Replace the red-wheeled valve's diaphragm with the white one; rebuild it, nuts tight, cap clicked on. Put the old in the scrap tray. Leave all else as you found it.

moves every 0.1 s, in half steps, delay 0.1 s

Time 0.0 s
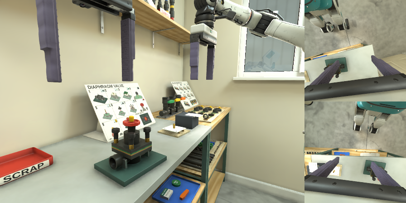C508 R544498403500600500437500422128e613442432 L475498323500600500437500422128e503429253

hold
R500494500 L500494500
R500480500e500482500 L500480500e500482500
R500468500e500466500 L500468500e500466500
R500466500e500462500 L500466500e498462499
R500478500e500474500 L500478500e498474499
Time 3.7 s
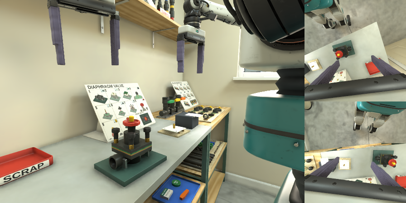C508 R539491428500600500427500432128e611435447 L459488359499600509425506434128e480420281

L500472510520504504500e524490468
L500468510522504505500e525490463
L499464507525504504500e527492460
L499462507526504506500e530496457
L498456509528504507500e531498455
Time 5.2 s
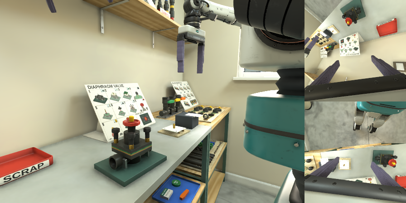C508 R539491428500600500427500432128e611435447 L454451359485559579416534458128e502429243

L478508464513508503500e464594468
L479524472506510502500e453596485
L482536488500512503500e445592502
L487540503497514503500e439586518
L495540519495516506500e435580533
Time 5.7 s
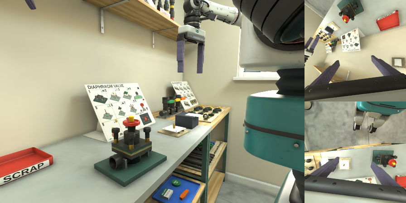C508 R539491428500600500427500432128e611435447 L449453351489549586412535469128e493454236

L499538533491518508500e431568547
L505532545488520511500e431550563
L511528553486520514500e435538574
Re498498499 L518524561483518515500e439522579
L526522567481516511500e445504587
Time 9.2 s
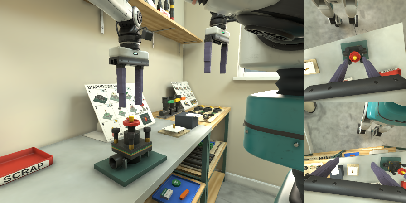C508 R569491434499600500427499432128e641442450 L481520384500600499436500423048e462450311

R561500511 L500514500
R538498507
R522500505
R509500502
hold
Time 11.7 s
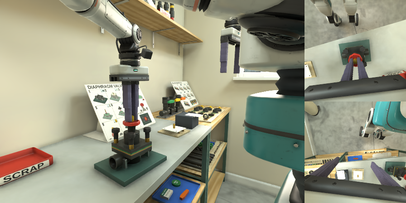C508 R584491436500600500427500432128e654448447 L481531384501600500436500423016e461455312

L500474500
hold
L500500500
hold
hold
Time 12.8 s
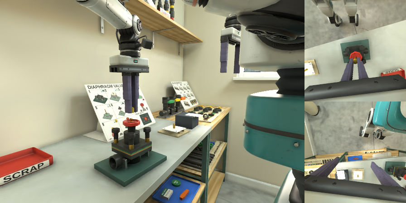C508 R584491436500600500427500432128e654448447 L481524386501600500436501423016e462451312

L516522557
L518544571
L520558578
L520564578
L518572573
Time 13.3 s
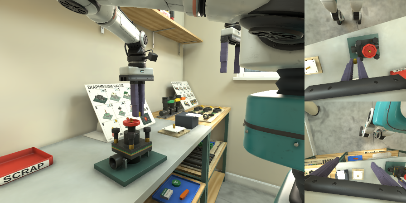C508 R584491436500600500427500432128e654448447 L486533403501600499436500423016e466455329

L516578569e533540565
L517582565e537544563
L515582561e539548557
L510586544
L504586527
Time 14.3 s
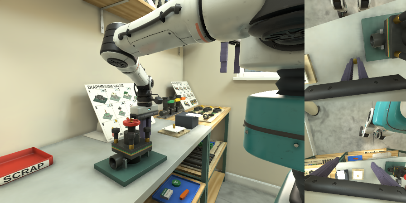C508 R584491436500600500427500432128e654448447 L491570423501600500436500423016e480478352

L500502500500498500519
hold
hold
hold
hold
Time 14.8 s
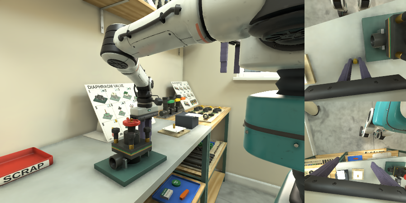C508 R584491436500600500427500432128e654448447 L490570423500600500436500423035e480479352

hold
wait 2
L500480500
L500458500
L500430500e489456494
L500412500e492446491
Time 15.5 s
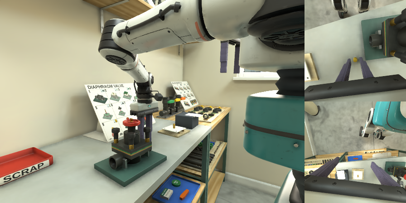C508 R584491436500600500427500432128e654448447 L490564423500600500436501423035e479476351

L498400499e495442493
L500400497
L497404485
L492418468500502500539
L485436442
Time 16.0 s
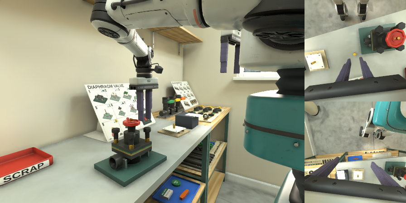C508 R584491436500600500427500432128e654448447 L490538420500600501436501423035e477462348

L480454422e460464432
L481468425
L483478438
L488484452
L490484458
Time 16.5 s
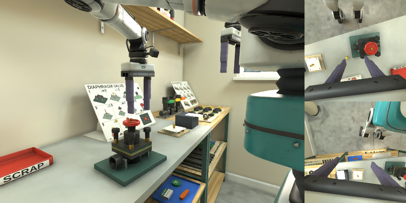C508 R584491436500600500427500432128e654448447 L485527403500600501436501423074e467454331

L487480449
L483478435
L483488435
L486506445e488498452
L491526467
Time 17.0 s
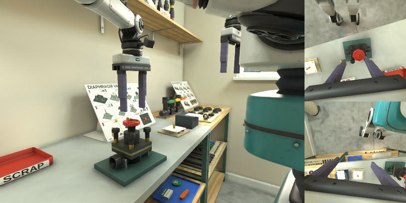C508 R584491436500600500427500432128e654448447 L482523388500600501436501423074e463452316

L496538486
L499534494
L500520497
L500508500
hold
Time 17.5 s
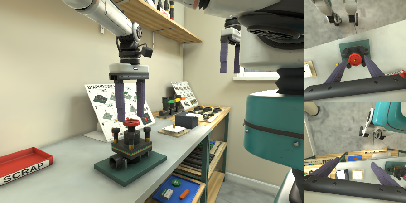C508 R584491436500600500427500432128e654448447 L481530384500600501436501423074e461454312

hold
hold
L500512500
L499524502499500502500
L500524500
L502516501
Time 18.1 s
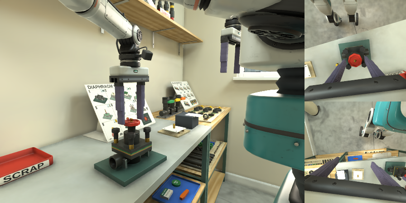C508 R584491436500600500427500432128e654448447 L481533384500600500436500423074e461456312

hold
hold
L500500500500498500473
hold
hold
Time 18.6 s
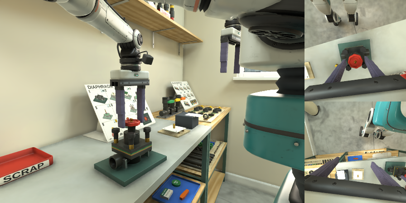C508 R584491436500600500427500432128e654448447 L481535384500600500436500423074e461457313

hold
hold
hold
L500496500
L500478500
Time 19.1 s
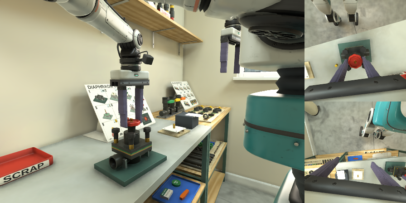C508 R584491436500600500427500432128e654448447 L481535384500600500436500423056e461457313

L500460500
L502446504e507472498
L508446509
L519468521
L530500537
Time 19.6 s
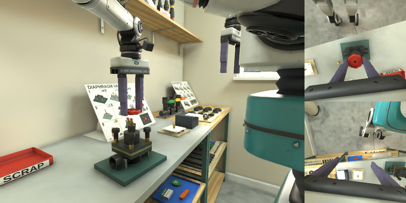C508 R584491436500600500427500432128e654448447 L481525385500600500436500423056e462452313

L543530552
L554548564
L560556569e528518579
L559556571e534520579
L557556569e538528577
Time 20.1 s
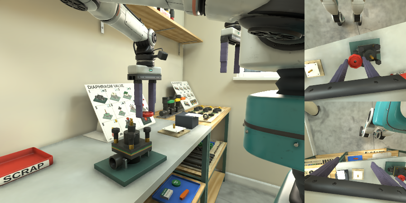C508 R584491436500600500427500432128e654448447 L494532400500600499436499423056e467454331

L555560565e539536570
L544572551e533540555
L526584534e526544541
L513594516
L502594504
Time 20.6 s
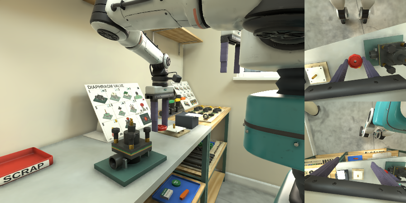C508 R584491436500600500427500432128e654448447 L506551415500600499436499423056e477464349

L498576499
L498552499
L500532500
L500520500
hold
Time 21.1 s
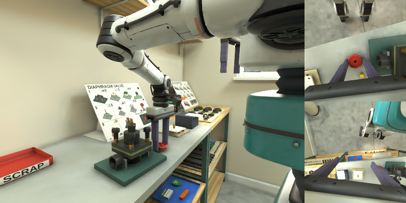C508 R584491436500600500427500432128e654448447 L507569415500600500436500423056e479475351

L500502500500500500518
hold
hold
hold
hold
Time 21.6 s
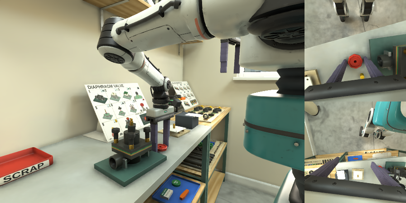C508 R584491436500600500427500432128e654448447 L506570415500600500436500423074e479476351

hold
L500482500500516500500
L500460500500534500500e494474495
L500436500500562500500e493458492
L500422500500588500500
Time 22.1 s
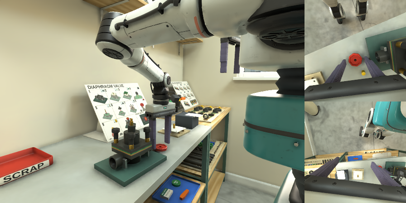C508 R584491436500600500427500432128e654448447 L506564415500600500423500436074e478473350

L497414497500602500500
L495414491500606500460
L486422473500606500500e480464471
L477434456499608502500e473464457
L468442444499608502500e467470445
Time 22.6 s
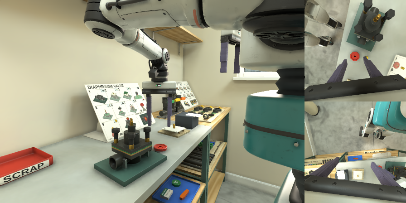C508 R584491436500600500427500432128e654448447 L504542411500600501404500526055e474463345

L463446437497608500500e463480434
L462448436498608499500e466484431
L462450433500608500500e470484429
L461456430499608502500
L460466429499608502500
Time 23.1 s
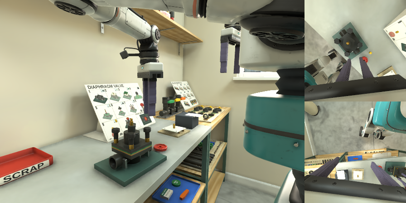C508 R584491436500600500427500432128e654448447 L494528394500600501472499596034e465457327

L457474426499608502500
L456480424499606502500e481506418
L463490431497602500500e488506429
L470504448497596500500e491514444
L482532468497592500500e494524469
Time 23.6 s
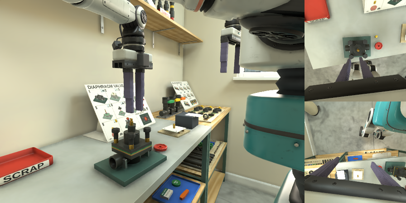C508 R584491436500600500427500432128e654448447 L484522375500600500564500577034e459458305

L490554484500590500500e495528483
L495558493500576500500
L498548499500560500500
L502534501500540500500
L502518501500522500500
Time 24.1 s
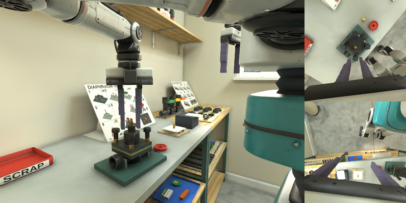C508 R584491436500600500427500432128e654448447 L482535371500600500598500518034e458465300

L500508500500510500500
hold
hold
hold
L500510500
L500520500
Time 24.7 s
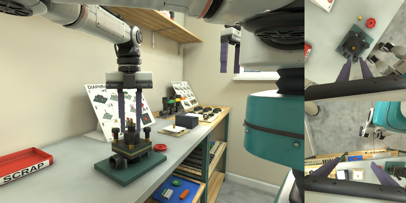C508 R584491436500600500427500432128e654448447 L482537371500600500599500511034e458466300

L500520500
L500512500500500500482
L500506500
hold
hold
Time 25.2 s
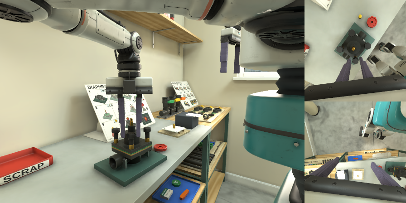C508 R584491436500600500427500432128e654448447 L482540371500600500599500511033e458468300

hold
hold
L500500500502492501500
L499500502500450500500
L499500502500404500500e500492500
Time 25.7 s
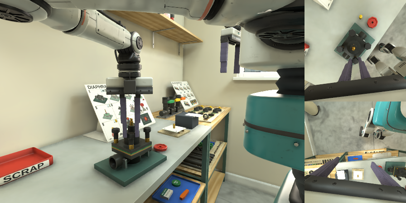C508 R584491436500600500427500432128e654448447 L482540371500600500598500518024e458468300

L499500502500384500500
L499498502500382500500
L499500502500382500500
L497500500500380500500e500494497
L498500499500380500500
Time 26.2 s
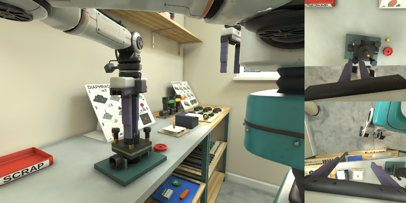C508 R584491436500600500427500432128e654448447 L482540371500600500532500595024e458468300

L498500499500380500500
L498500499500380500500e500496497
L498500499500382500500
L498500499501382498500
L498500499501380498500e502496501
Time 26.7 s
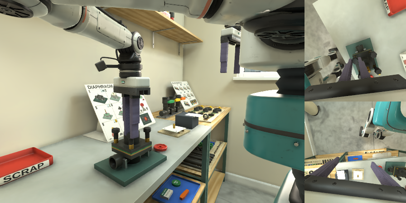C508 R584491437500600500427500432128e654448447 L482540371500600500429500570024e458467300

L498500499500380500500
L498500499498380499500
L498500499500380497500e502494501
L498500499501382498500
L500498497501382498500
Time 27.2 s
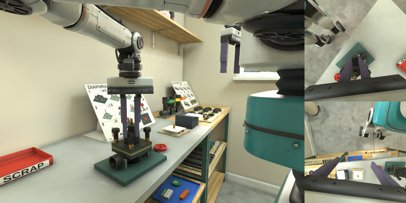C508 R584491436500600500427500432128e654448447 L482540371499600500406500466024e458466301

L501498498501380498500
L501500498501380498500
L500500500501382498500e500496497
L500500500501382498500
L500500500501380498500
